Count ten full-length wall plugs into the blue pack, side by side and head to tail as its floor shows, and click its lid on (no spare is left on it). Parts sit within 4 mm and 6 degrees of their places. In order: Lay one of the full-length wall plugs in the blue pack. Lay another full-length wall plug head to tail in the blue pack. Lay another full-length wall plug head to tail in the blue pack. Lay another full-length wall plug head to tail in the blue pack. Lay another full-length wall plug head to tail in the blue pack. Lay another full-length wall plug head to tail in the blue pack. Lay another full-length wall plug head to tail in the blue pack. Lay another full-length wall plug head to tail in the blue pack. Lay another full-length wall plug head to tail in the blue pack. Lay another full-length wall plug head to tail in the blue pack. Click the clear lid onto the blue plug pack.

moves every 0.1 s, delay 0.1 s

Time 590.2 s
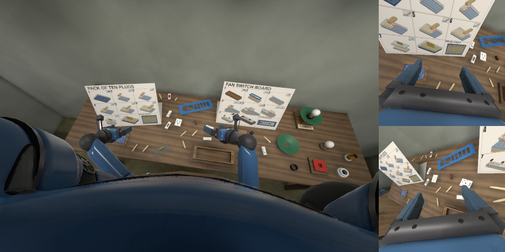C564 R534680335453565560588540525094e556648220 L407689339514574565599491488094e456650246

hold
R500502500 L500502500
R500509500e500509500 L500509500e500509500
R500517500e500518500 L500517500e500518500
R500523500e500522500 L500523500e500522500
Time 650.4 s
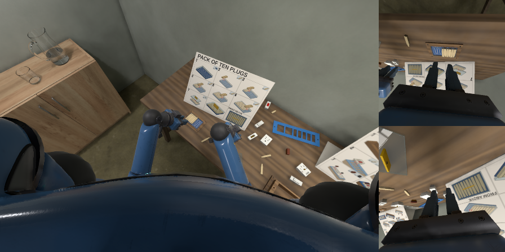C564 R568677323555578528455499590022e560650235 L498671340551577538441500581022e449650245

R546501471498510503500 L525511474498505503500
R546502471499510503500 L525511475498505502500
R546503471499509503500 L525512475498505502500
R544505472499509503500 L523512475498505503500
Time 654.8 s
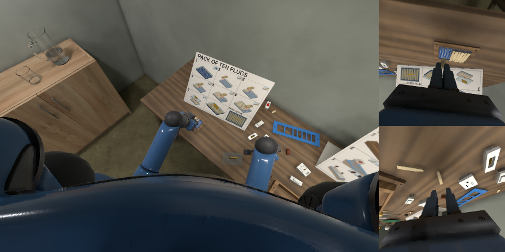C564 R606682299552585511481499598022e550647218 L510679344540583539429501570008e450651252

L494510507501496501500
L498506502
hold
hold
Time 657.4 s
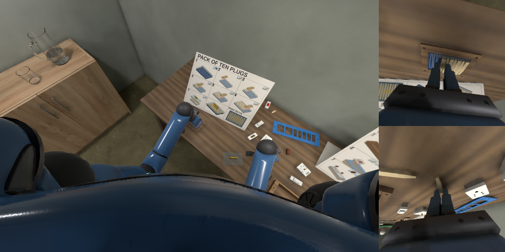C564 R612693300552585510480500598008e549648221 L512692352524593527426500567014e459649267

hold
hold
R496488502500499500500 L497487498
R490476506500498500500 L492476495500500500508
R478474512500495500500 L481474488
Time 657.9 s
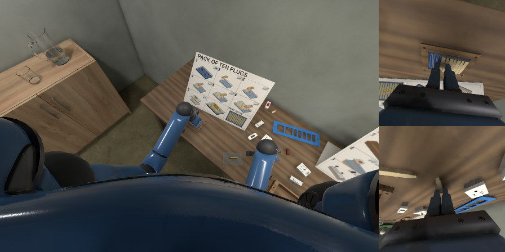C564 R611691301552585511479500598008e549648221 L511690351524593527426500567014e459649267

R466477517500493500500 L469477481
R459482521500492501500 L461481477
R456487522500492501500 L459486475
R456491523500492500500 L459490474
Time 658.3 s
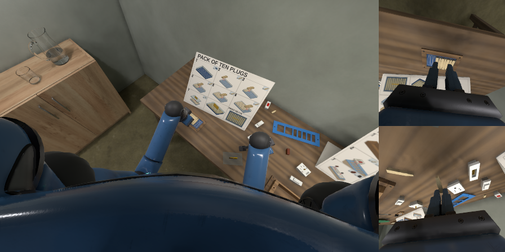C564 R598681308551585516470500595008e554649222 L499679344524593527426500567022e454650259

R455494524500492500500 L459492475
R455496523500492501500 L458493475
R455496523500491501500 L458494474
R455496523500491500500 L458496474
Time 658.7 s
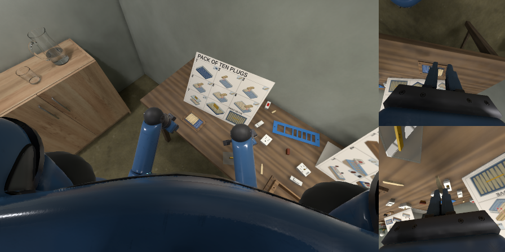C564 R581678317549585521460500592008e559650229 L483675334524593527426500567022e449650245

R455497523500492500500 L458499475499500500500
R455499524500492501500 L464502478
R455500524500492501500 L473504483
R455500524499492501500 L482505489
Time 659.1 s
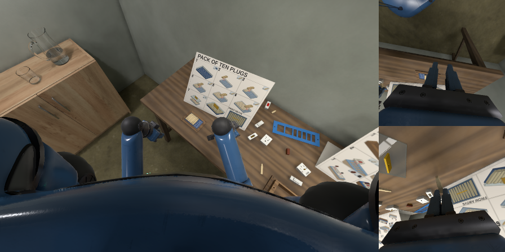C564 R559676328546585528448500585008e558651240 L464674322525593527426501567022e451648232

R455501523500492501500 L489504494
R455502523500491501500 L495502497
R455503523500491500500 L499501499
R455506523500492500500
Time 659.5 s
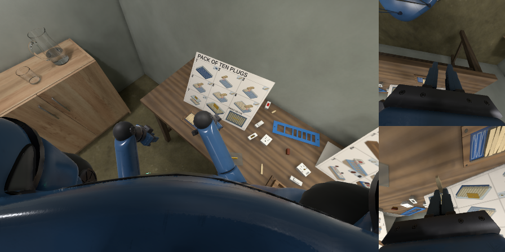C564 R541677337542585532439500579008e551650252 L458676319525593527426500567022e453647228

R457508522500492501500
R463509519500493501500
R471509514500494501500
R482507509
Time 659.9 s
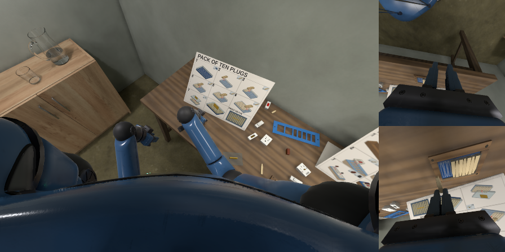C564 R520680348538585537429501570008e543647262 L458676319524593527426500567022e454647228

R490504505501498501500
R496502502
R499501500500499500500
R500500500
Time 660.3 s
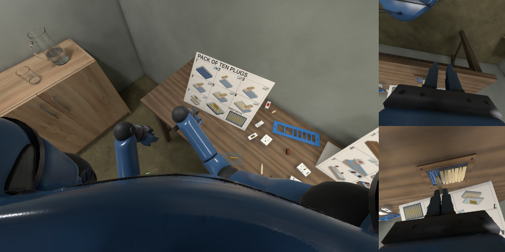C564 R514683351535585539426500567008e540646264 L458676319524593527426500567022e453647228

hold
R501500501501500499500
R505504504505500495500
R509509507510500491500
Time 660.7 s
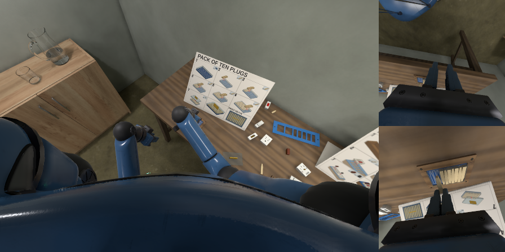C564 R514683351536584540426500567008e540646264 L458676319524593527426500567022e453647228

R510510508511500490500
R507510507509500492500
R503509504505500496500
R500508500
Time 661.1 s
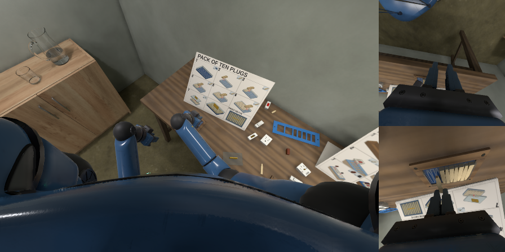C564 R518687354546573551426500567008e540646262 L458676319524593527426500567022e453647228

R498506499
R496504499
R497503499
R500502499
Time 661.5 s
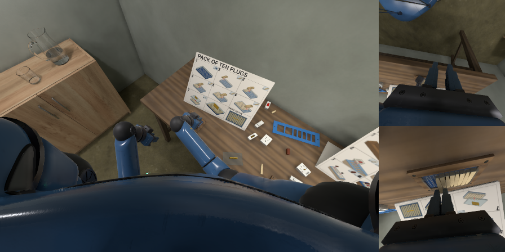C564 R517690354547571552426500567008e540646262 L458676319524593527426500567022e453647228

hold
R501501500500500500506
hold
hold
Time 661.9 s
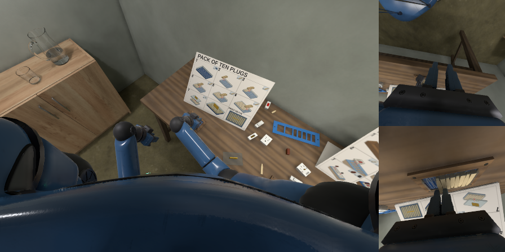C564 R517691354547571552426500567008e540646262 L458676319524593527426500567022e453647228

hold
hold
hold
hold
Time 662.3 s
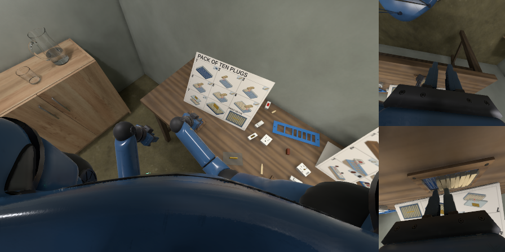C564 R517691354547571552426500567014e540646262 L458676319524593527426500567022e453647228

hold
R503487499
R510475497500500500508
R524472492
